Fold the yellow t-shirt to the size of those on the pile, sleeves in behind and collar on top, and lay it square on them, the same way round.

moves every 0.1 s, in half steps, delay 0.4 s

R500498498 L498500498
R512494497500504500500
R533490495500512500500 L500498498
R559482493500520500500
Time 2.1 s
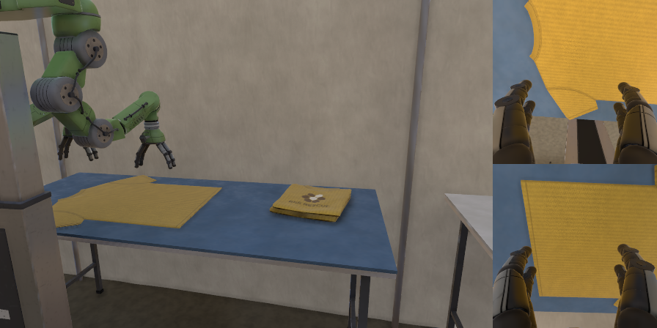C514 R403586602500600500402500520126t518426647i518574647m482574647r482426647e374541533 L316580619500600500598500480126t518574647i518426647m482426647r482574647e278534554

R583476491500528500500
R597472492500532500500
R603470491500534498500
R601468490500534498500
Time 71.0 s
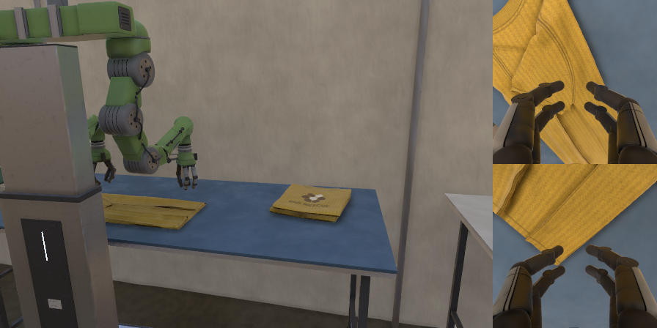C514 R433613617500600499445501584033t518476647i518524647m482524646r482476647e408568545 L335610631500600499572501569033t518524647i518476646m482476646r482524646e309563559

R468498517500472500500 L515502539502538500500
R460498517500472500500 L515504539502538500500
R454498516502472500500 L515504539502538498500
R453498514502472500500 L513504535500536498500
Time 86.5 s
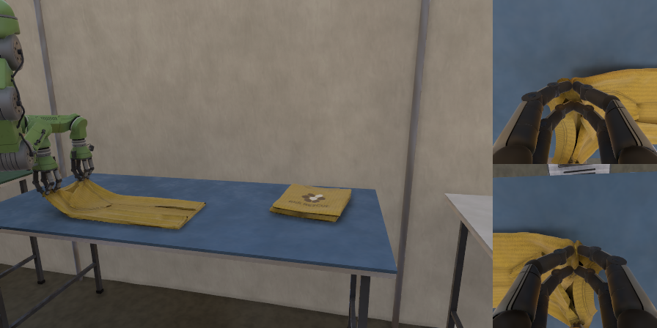C514 R294608594500600500403500526001t518493645i518510646m482505647r482489647e314556521 L307608644500600501597500474000t518503647i518488646m482495648r482504646e255530589

R517430493 L519430492
R517430493 L517430491
R517430493 L517428493
R517432493 L519430494
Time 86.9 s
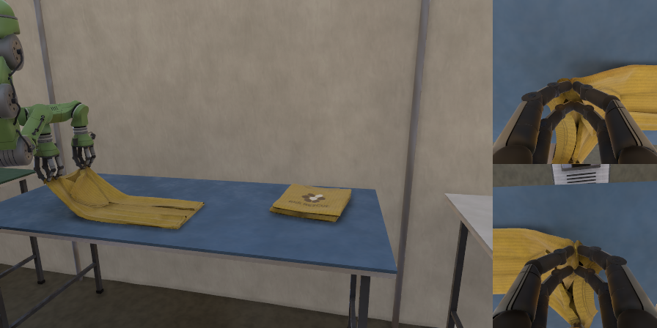C514 R298593593500600500404500526001t518493645i518510646m482505647r482489647e314553520 L312594643500600501597500474000t518503647i518488646m482495648r482504646e257526588

R517436493 L517432493
R517440493 L515438493
R512444495 L513446493
R510456497 L510456495
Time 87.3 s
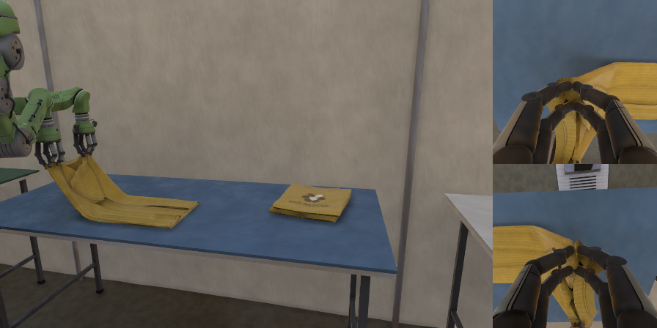C514 R302578592500600500404499526001t518493645i518510646m482505647r482489647e313546521 L316579642500600501597500474000t518503647i518488646m482495648r482504646e259519588

R506468497 L508468497
R502482496 L502482498
hold
hold
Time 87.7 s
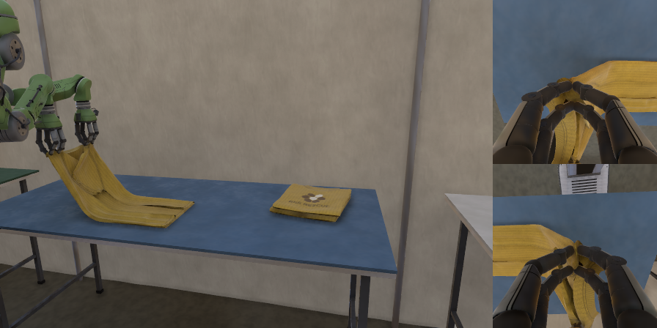C514 R306566591500600500404500526001t518493645i518510646m482505647r482489647e313533520 L320566641500600500597500474000t518503647i518488646m482495648r482504646e262512589

hold
hold
hold
R496498500 L496498498
